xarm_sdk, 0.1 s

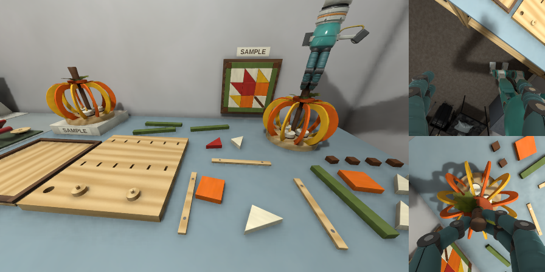R 461 -525 177, 0 0 -100, -55 84 0, 14, tips 0 -16 145, 12 16 146, -12 15 146. L 299 371 316, 0 0 -100, 0 -100 0, 126, tips 0 75 145, 12 -74 147, -12 -74 147. Base. Head -25 29. Camera 190 -39 237, 79 -37 -48, -43 -90 0
right.set_servo_cartesian([460.6, -525.0, 176.6, -179.8, 0.0, -146.9])
right.set_gripper_position(95)
right.move_thumb(0.0, -16.0, 145.2)
right.move_index(11.5, 15.8, 145.8)
right.move_middle(-11.5, 14.6, 146.1)
left.set_servo_cartesian([299.1, 370.8, 316.0, 179.9, -0.2, 0.2])
left.set_gripper_position(850)
left.move_thumb(0.0, 75.1, 145.4)
left.move_index(11.5, -74.0, 146.6)
left.move_middle(-11.5, -74.0, 146.6)
base.move(0.0, 0.0, 0.0)
head.move(-25.3, 28.6)

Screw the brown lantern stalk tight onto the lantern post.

right.set_servo_cartesian([459.3, -525.4, 174.6, -179.8, 0.0, -168.9])
right.set_gripper_position(2)
right.move_thumb(0.0, 1.0, 138.2)
right.move_index(11.5, 2.8, 141.8)
right.move_middle(-11.5, 1.6, 141.1)
left.set_servo_cartesian([299.4, 370.8, 316.3, 179.9, -0.3, 0.1])
